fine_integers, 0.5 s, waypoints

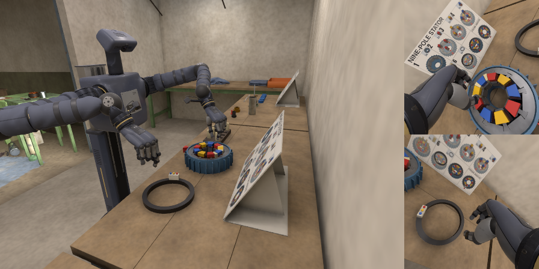R 450 -350 167, 0 0 -100, 100 0 0, 18, tips 15 23 124, 15 70 126, 7 44 74, -10 41 66, -21 39 59. L 561 9 137, 2 -1 -100, -84 54 -2, 15, tips 15 -26 124, 16 -68 125, 7 -44 74, -10 -40 66, -22 -39 59. Base. Camera 861 -870 505, -36 86 -36, 93 37 -4
44952,-35045,16713,22172,22216,7,1846,1452,2329,12447,1493,6989,12587,654,4361,7392,-1023,4072,6558,-2120,3941,5943,56094,925,13713,-14971,27511,-234,1495,1497,-2600,12368,1553,-6836,12460,660,-4352,7399,-981,-3995,6587,-2161,-3922,5939,0,0,0

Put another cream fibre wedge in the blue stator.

44988,-35011,16741,22171,22208,-8,1802,1465,2400,12451,1503,6906,12582,649,4380,7403,-1024,4061,6472,-2159,3944,5883,51041,19727,12380,-21333,22677,-451,1774,1508,-2333,12411,1478,-6939,12512,655,-4356,7435,-981,-3996,6603,-2151,-3926,5955,10,0,-1
